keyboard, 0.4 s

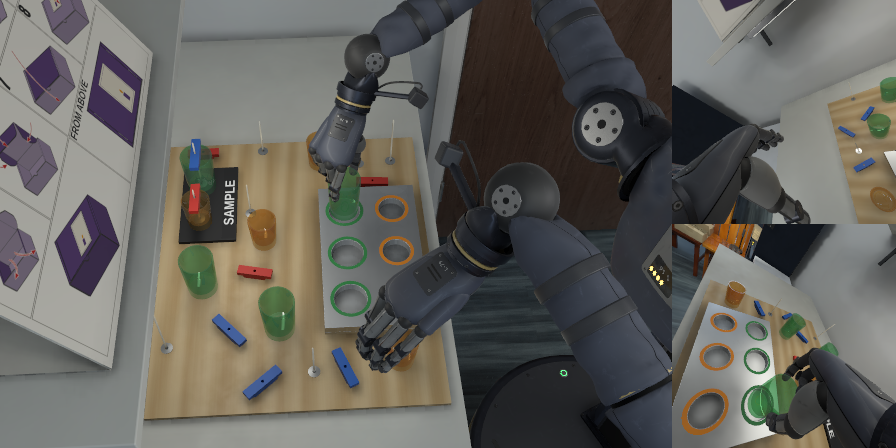R 9 1022 820, 0 100 0, -47 0 -88, 34, tips 15 12 125, 15 78 126, 6 45 63, -10 43 56, -22 42 51. L 82 795 426, 0 100 0, 89 0 45, 96, tips 15 12 123, 21 -106 124, 4 -106 125, -13 -107 122, -28 -104 102. Camera 1140, 0 81 58, 100 0 0

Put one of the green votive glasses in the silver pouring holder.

R> a1 f18 x15
